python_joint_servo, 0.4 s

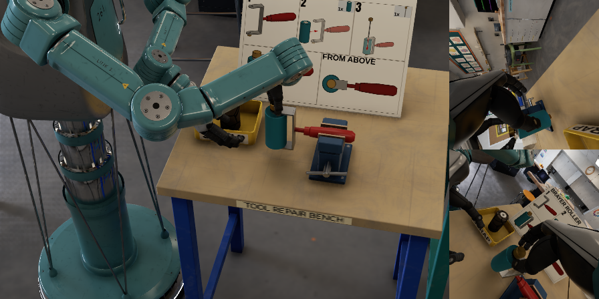R joints 63 31 -52 72 92 -84 -66, 511 -159 170, 0 0 -100, -11 99 0, 33, tips 15 23 124, 24 71 125, 6 71 125. L joints 50 -13 -91 84 -10 -75 12, 406 -192 119, 72 24 -65, -31 95 0, 66, tips 15 -6 124, 21 -87 126, 4 -88 126. Torso joints 398. Base. Camera 494 -1429 1245, -6 72 -69, 100 4 -5
right.servo_j([1.096, 0.545, -0.915, 1.263, 1.610, -1.462, -1.144])
right.gripper.move(0.033)
right.move_thumb(0.015, 0.023, 0.124)
right.move_index(0.024, 0.071, 0.125)
right.move_middle(0.006, 0.071, 0.125)
left.servo_j([0.865, -0.228, -1.588, 1.466, -0.172, -1.303, 0.218])
left.gripper.move(0.066)
left.move_thumb(0.015, -0.006, 0.124)
left.move_index(0.021, -0.087, 0.126)
left.move_middle(0.004, -0.088, 0.126)
torso.move(0.398)
base.move(0.000, 0.000, 0.000)

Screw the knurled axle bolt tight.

right.servo_j([1.259, 0.318, -1.010, 0.826, 1.638, -1.808, -1.819])
right.gripper.move(0.017)
right.move_thumb(0.015, 0.030, 0.124)
right.move_index(0.024, 0.063, 0.125)
right.move_middle(0.006, 0.061, 0.125)
left.servo_j([0.865, -0.231, -1.588, 1.461, -0.172, -1.302, 0.217])
left.move_thumb(0.015, -0.006, 0.125)
left.move_index(0.021, -0.088, 0.126)
